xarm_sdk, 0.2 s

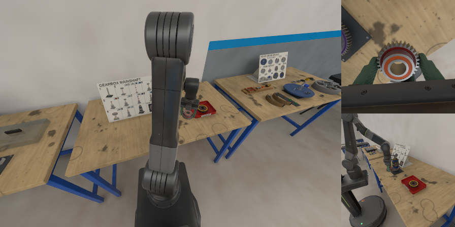R 435 -206 141, 0 0 -100, -42 -91 0, 73. Camera -88 -13 688, 70 -10 -70, -14 -99 0
arm.set_servo_cartesian([434.5, -205.8, 141.3, 179.8, 0.2, -25.0])
arm.set_gripper_position(565)

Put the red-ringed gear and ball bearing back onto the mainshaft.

arm.set_servo_cartesian([446.9, -190.9, 171.6, 179.8, 0.2, -15.5])
arm.set_gripper_position(487)
